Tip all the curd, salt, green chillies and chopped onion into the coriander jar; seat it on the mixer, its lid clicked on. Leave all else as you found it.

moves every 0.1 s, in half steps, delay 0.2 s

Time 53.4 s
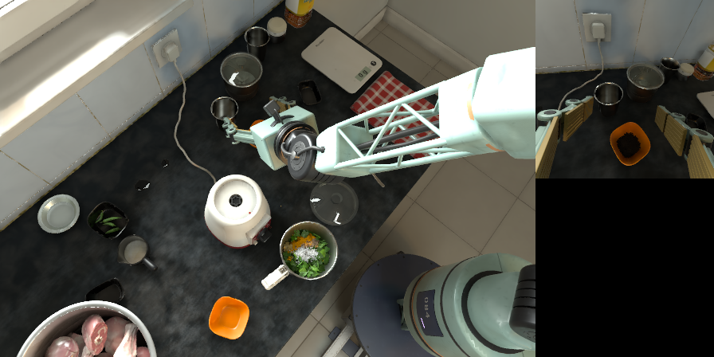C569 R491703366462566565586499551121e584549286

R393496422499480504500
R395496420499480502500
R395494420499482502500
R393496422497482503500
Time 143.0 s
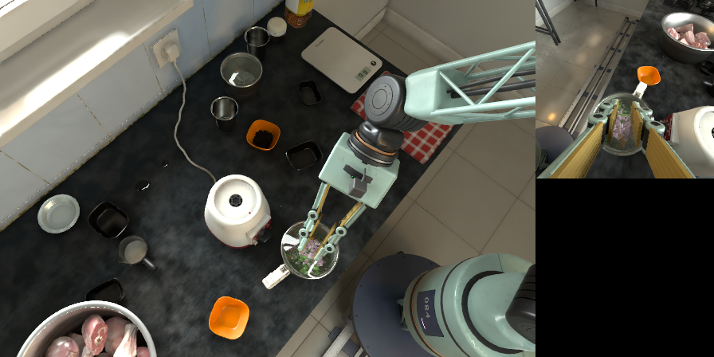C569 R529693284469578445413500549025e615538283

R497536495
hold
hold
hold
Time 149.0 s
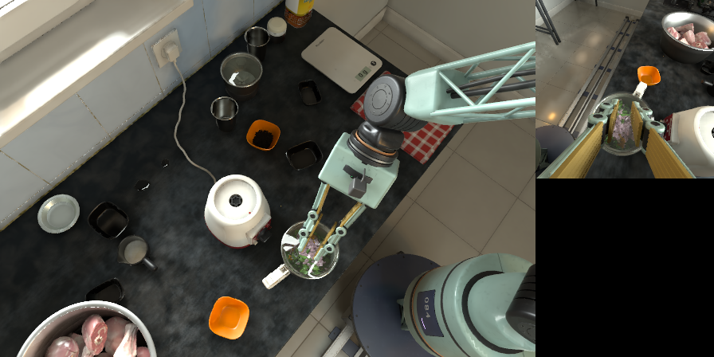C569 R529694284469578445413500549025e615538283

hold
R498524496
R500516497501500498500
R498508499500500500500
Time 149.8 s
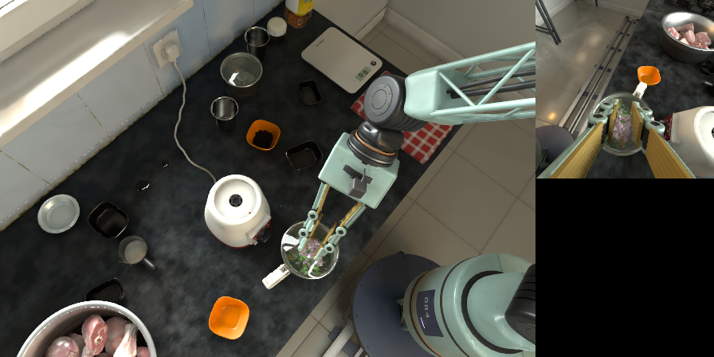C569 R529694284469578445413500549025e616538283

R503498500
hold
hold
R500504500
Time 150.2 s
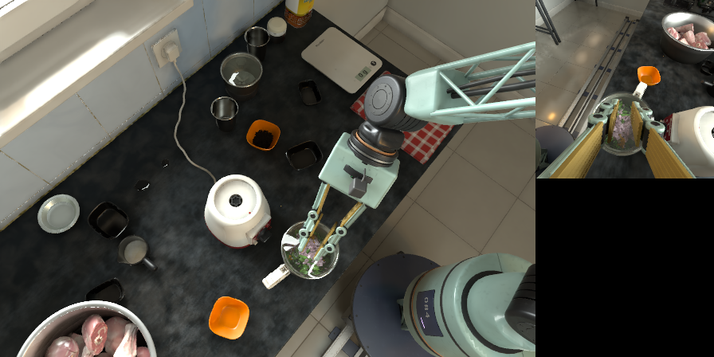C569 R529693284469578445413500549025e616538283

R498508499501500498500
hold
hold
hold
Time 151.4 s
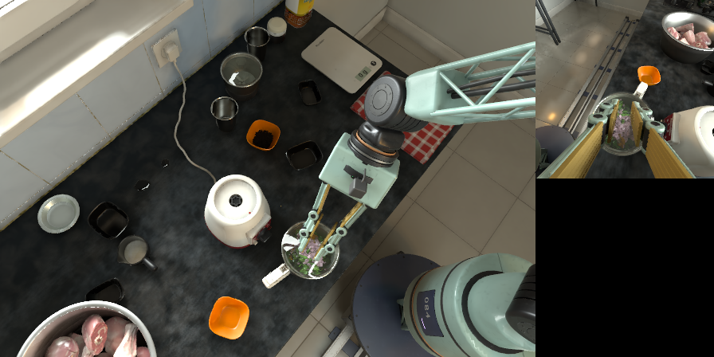C569 R529694284469578445413500549025e615538283

hold
hold
hold
hold
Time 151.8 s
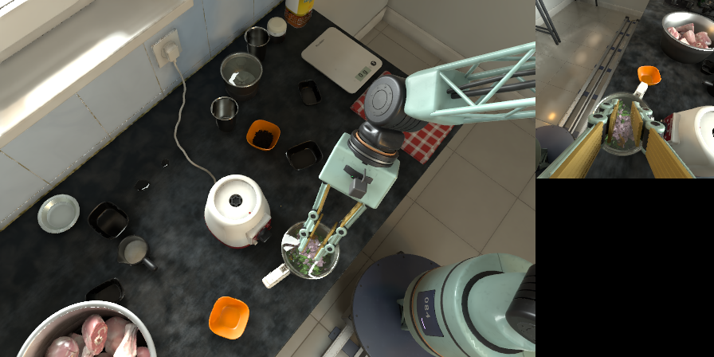C569 R529694284469578445413500549025e615538283

hold
hold
hold
hold
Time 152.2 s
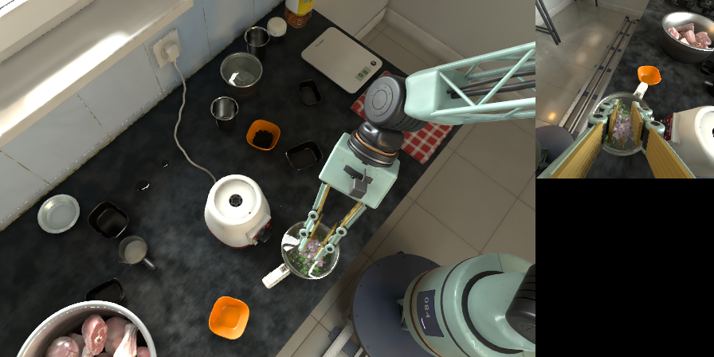C569 R529694284469578445413500549025e615538283

hold
hold
hold
R498530496
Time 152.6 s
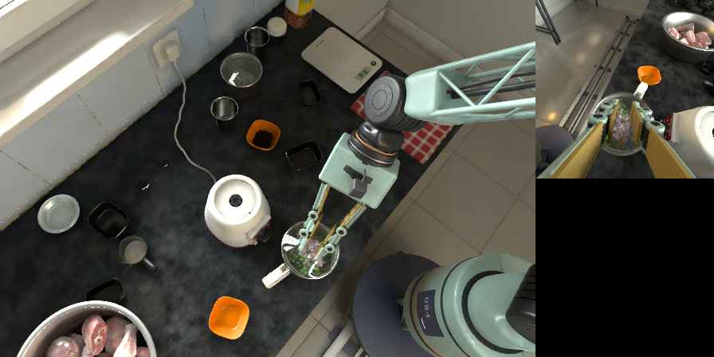C569 R529694284469578445413500549025e615538283

hold
hold
hold
hold
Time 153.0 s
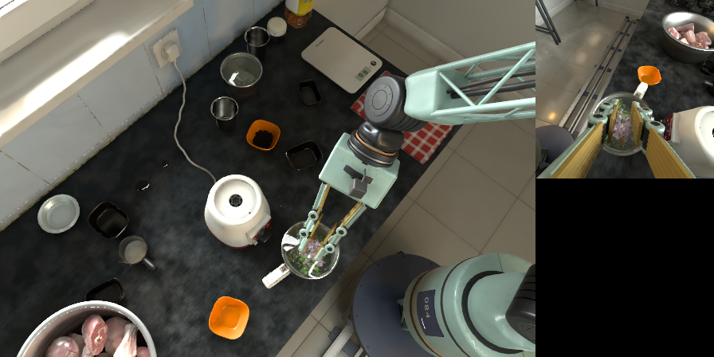C569 R529694284469578445413500549025e615538283

hold
hold
hold
hold
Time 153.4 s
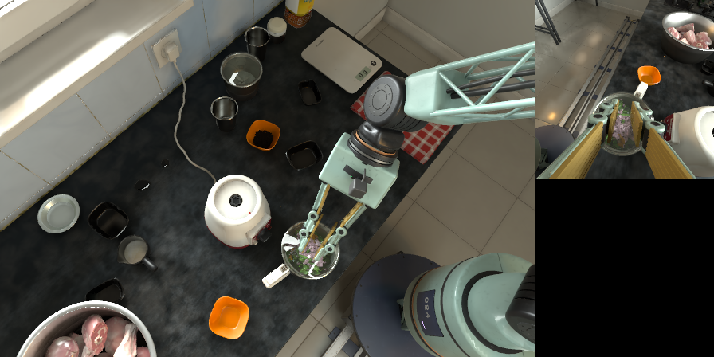C569 R529694284469578445413500549025e615538283

hold
hold
hold
hold
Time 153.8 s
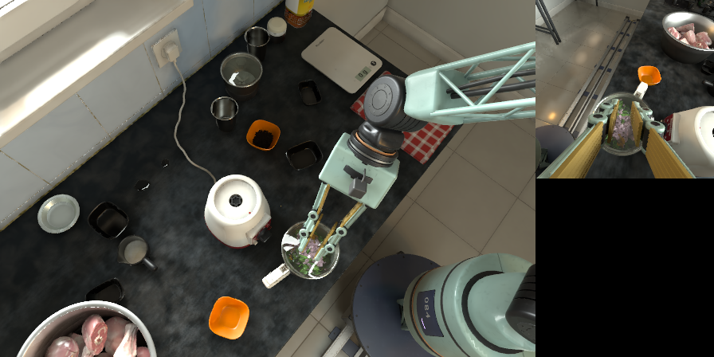C569 R529694284469578445413500549025e615538283

hold
hold
hold
hold
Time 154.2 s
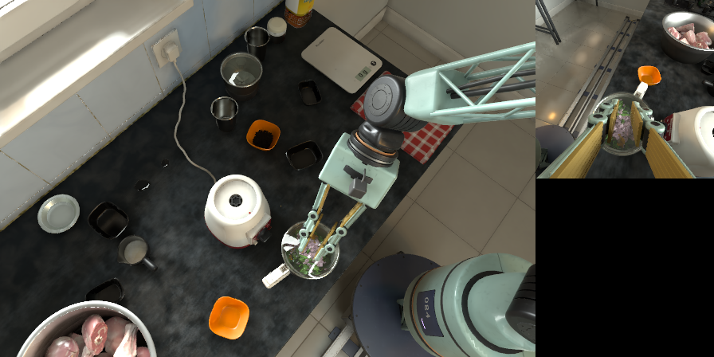C569 R529694284469578445413500549025e615538283

hold
R498526496
R500520497501500498500
R500516497
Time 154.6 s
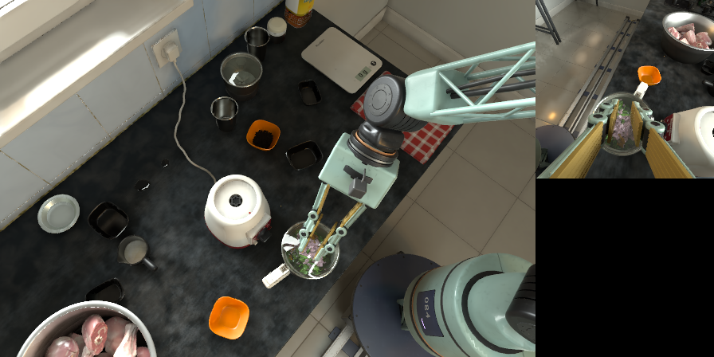C569 R529694284469578445413500549025e615538283

R498510499500500500500
R500506500
R500502500
R500500500499502502500
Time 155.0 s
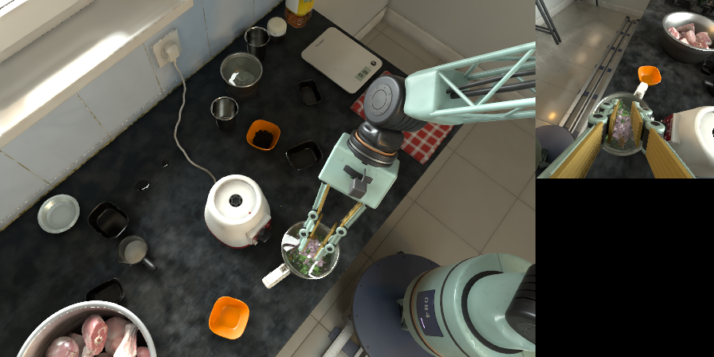C569 R529694284469578445413500549025e615538283

R500498500
hold
hold
hold
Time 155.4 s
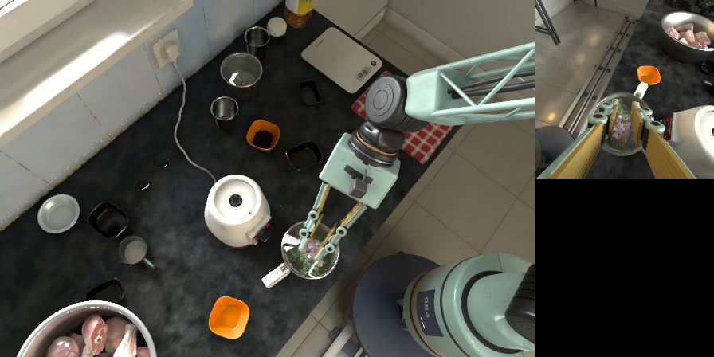C569 R529694284469578445413500549025e616538283

hold
R500498500500500500540
R500498500500500500540
R500498500499500502540
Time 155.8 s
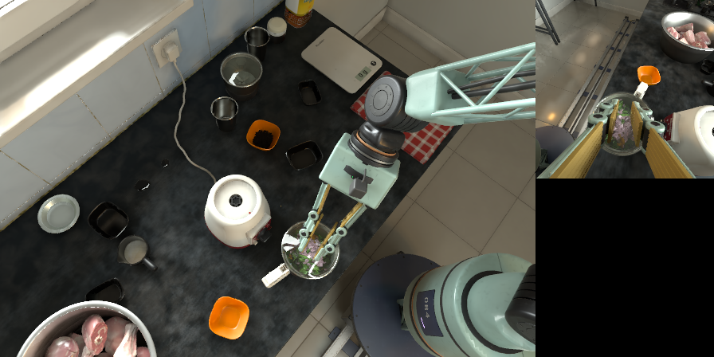C569 R529694284469578445413500549025e616538283

R502498501499500502540
R502498501499500502540
R500498500500500500540
R500498500500500500540
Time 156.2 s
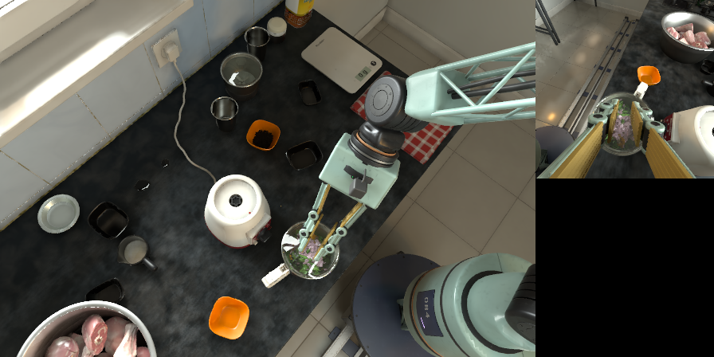C569 R529694284469578445413500549025e616538283

R500500500500500500540
R500502500500500500540
R500500500500500500540
R500500500500500500540
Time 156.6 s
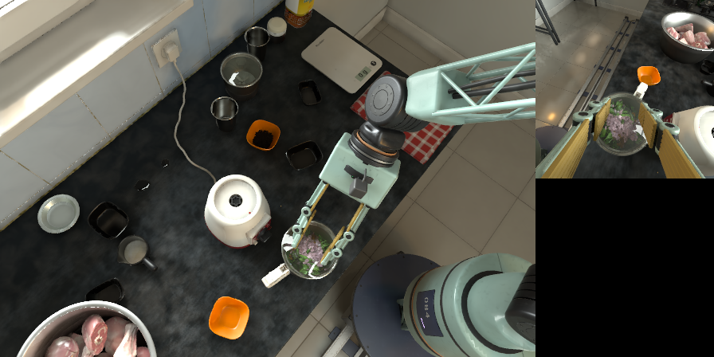C569 R529693284469578445413500549065e616538283

R500500500500500500540
R500502500500500500540
R500500500500500500531
hold
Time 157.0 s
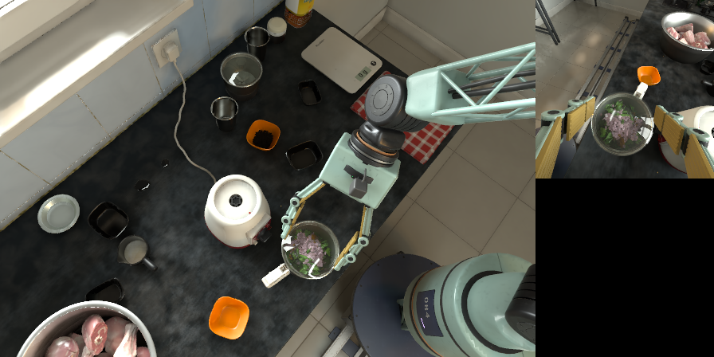C569 R529693284469578445413500549123e616538283

R500500500
R500504500499500502500
R500520500496500502500
R498540499495500503500
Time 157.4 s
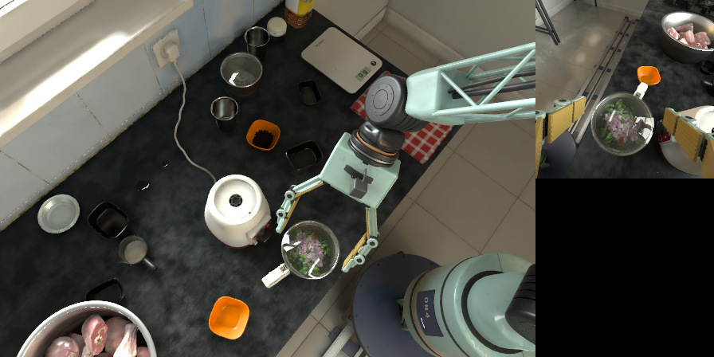C569 R529693284469578445413500549146e616538283

R497556497492500504500
R497562495492500504500
R497566497492502504500
R497566497493502505500
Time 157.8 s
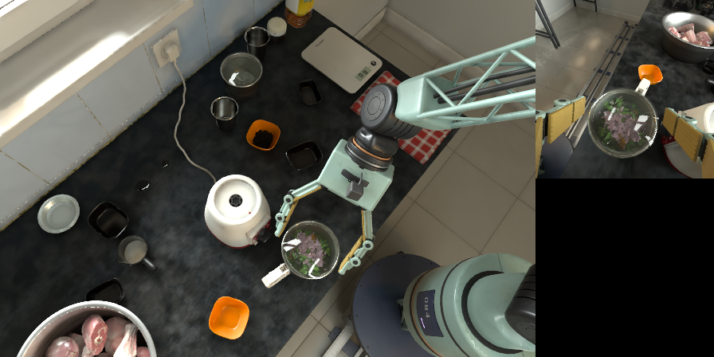C569 R529702283467574442413500549146e610541289

R498558499
R498548499499500502500
R501538498
R500532500501500498460
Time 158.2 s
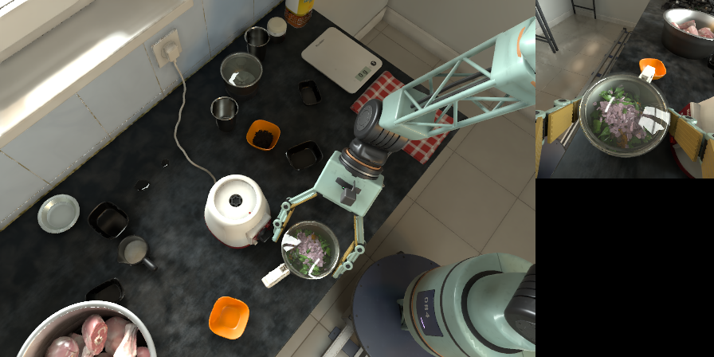C569 R528715283465570438413500550146e598548301

R501520498501500498460
R499510502501502498460
R502502501500502500466
R500500500502500501500
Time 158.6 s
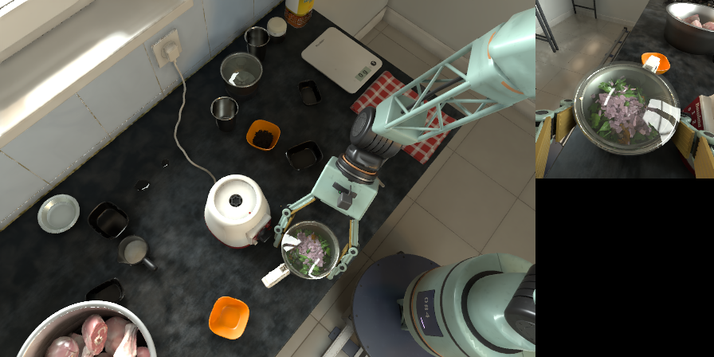C569 R528721283465570438413501550126e592552306

R499500502
hold
hold
hold
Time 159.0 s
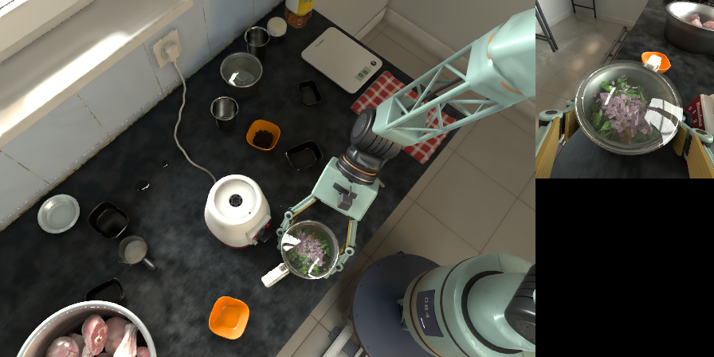C569 R528721283465570438413500550118e592552306

hold
hold
R502496501
R502494501
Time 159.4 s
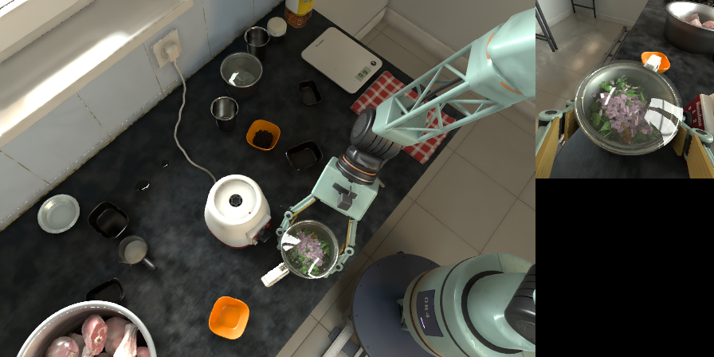C569 R528721283465570438413500550117e592552306

R502494501500500500500
hold
hold
R500476500
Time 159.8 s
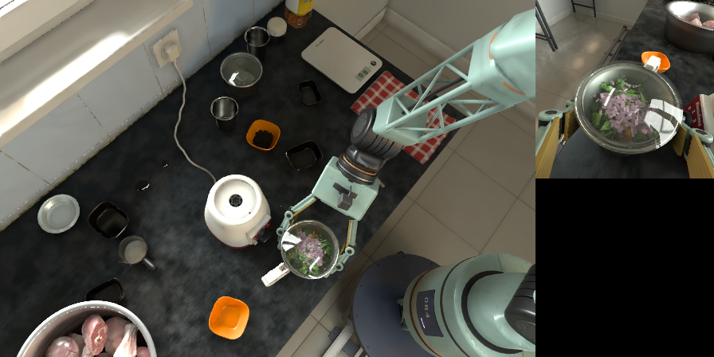C569 R528721283465571439413500550117e592552306

R500452500
R502424501
R500404503
R502388501
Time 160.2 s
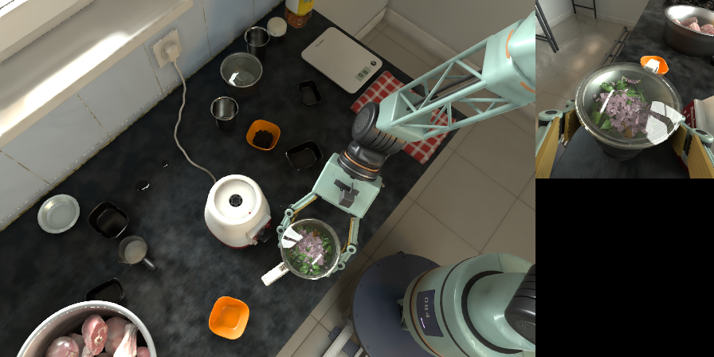C569 R528715283465571439413501550117e595549303

R500384500
R497386500
R492388506497502503500
R471398520497506503500
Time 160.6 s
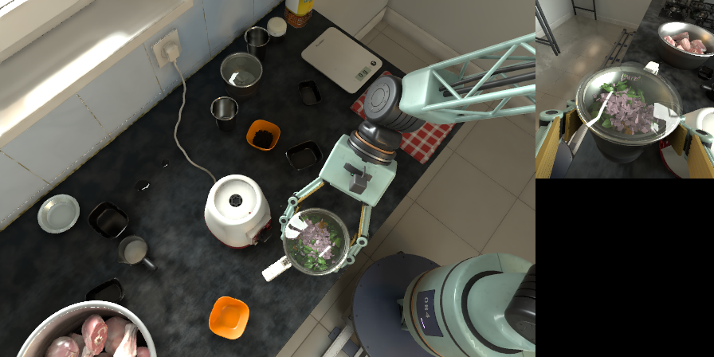C569 R528692283466572440413501550117e612540289

R448414535496512505500
R422448550496518505500
R410474558496520505500
R402492562497524503500
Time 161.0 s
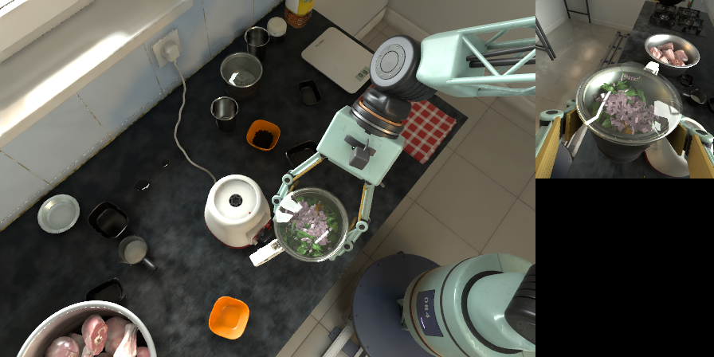C569 R521673288463572442416501555117e622536279

R404496563499524504500
R405498561501526506500
R409500559501524506500
R422504553502520504500
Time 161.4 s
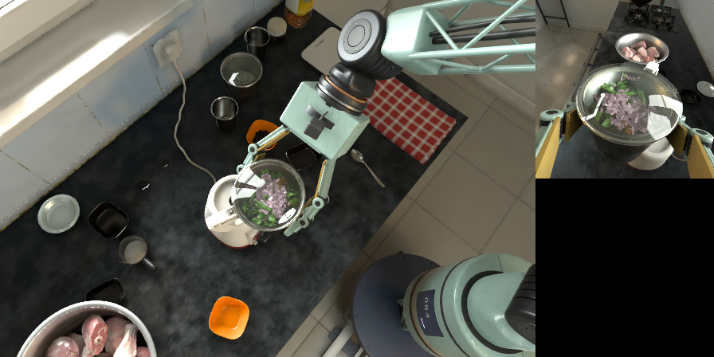C569 R501671300454571447425502566117e614539286

R439510543502518504500
R464518525
R484526513
R496518505
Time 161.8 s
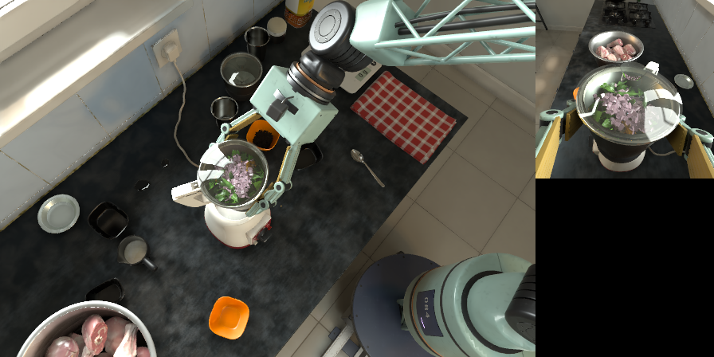C569 R486673310448571453434502575117e605542291

R500506503502502501500
hold
hold
hold
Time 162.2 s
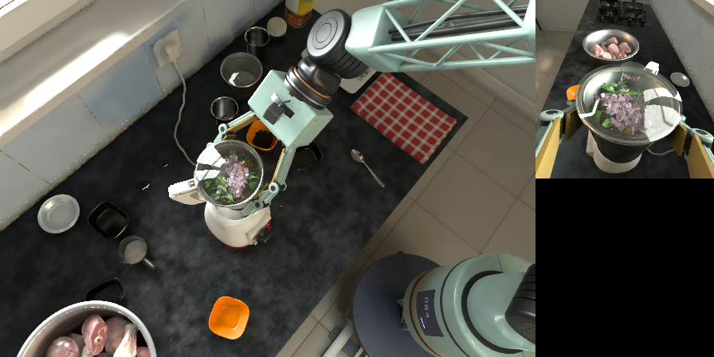C569 R484676311446571454436500576117e603544293

hold
R503498500
hold
R501498498
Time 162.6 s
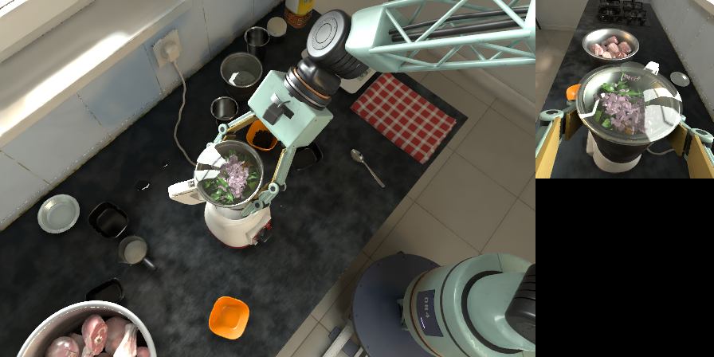C569 R484676311446571454436500576117e603543292

R500498500
hold
hold
hold
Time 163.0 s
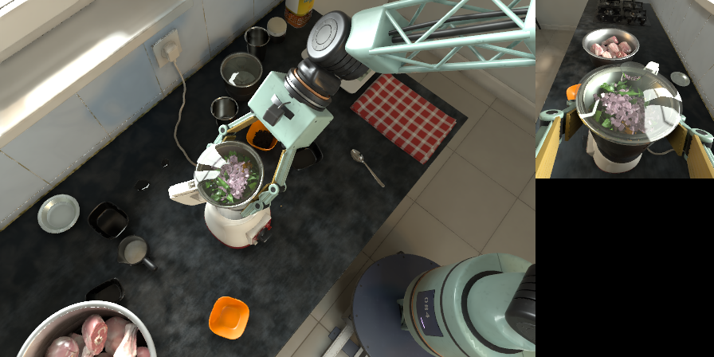C569 R484677310446571454436500576117e603543292

hold
hold
hold
hold
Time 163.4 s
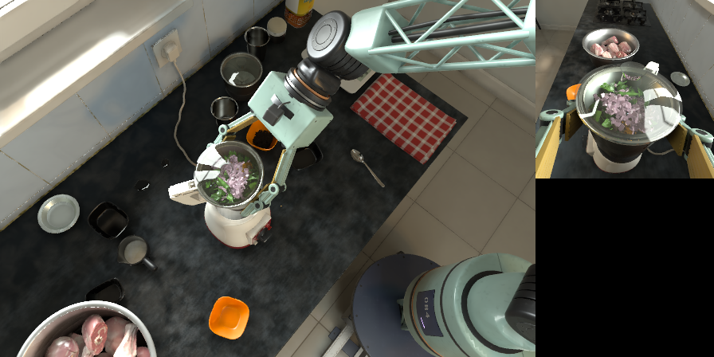C569 R484677310446571454436500576117e603543292

hold
hold
hold
hold
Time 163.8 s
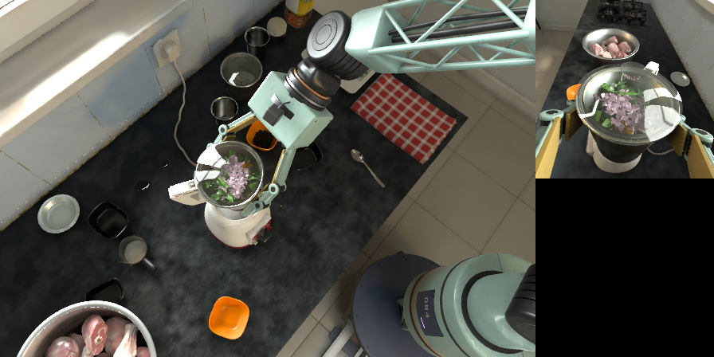C569 R484677310446571454436500576117e603543292

hold
hold
hold
hold
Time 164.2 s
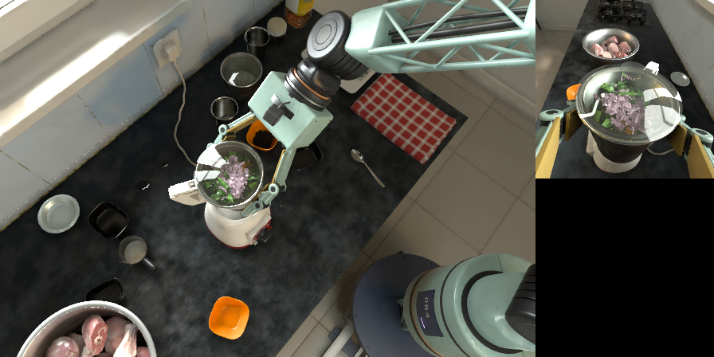C569 R484677310446571454436500576117e603543292

hold
hold
hold
hold
